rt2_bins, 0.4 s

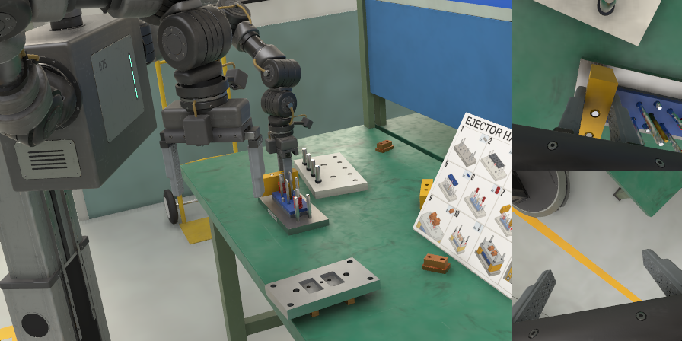R 412 -388 1222, 0 0 -100, 99 -13 0, 110. L 371 462 891, -1 0 -100, 47 -89 0, 28. Base. Camera 646 -1220 1568, -19 91 -36, 98 16 -11

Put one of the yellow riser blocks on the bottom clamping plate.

0 128 128 128 128 128 128 0 128 128 120 128 128 128 210 128 128 128
